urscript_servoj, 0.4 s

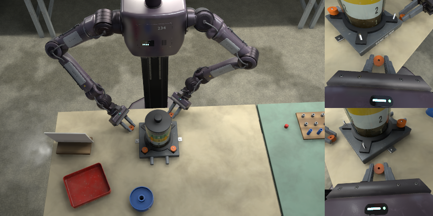R joints -4 62 -58 105 -3 2 -150, 325 -144 18, 42 64 -64, 83 -55 -1, 27. L joints 33 53 -125 110 41 -17 -141, 252 81 17, 51 -57 -64, -74 -67 0, 28. Torso joints 810. Base. Camera 1251 -11 1643, -54 2 -84, 4 100 0
servoj([-0.0778, 1.0885, -1.0060, 1.8367, -0.0468, 0.0276, -2.6243]) # right
rq_move(192) # right
servoj([0.5837, 0.9287, -2.1773, 1.9179, 0.7184, -0.3032, -2.4658]) # left
rq_move(190) # left
set_torso([0.810])
set_base([0.000, 0.000, 0.0000])

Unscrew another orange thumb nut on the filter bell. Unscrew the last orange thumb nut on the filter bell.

servoj([-0.0803, 1.0937, -1.0059, 1.8408, -0.0459, 0.0263, -2.6227]) # right
rq_move(153) # right
servoj([0.5839, 0.9346, -2.1794, 1.9233, 0.7198, -0.3025, -2.4693]) # left
rq_move(153) # left
set_base([0.000, 0.000, -0.0001])
